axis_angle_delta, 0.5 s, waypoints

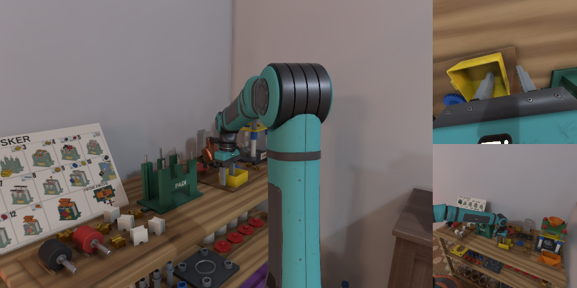R 560 -363 34, 0 0 -100, -12 99 0, 48. Base. Camera -149 453 464, 66 -70 -26, -73 -69 0

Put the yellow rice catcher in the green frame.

position: 0.1 -1.1 4.9; rotation: -0.93 -0.36 0.01 0.1
base: 0.0 0.0 0.0
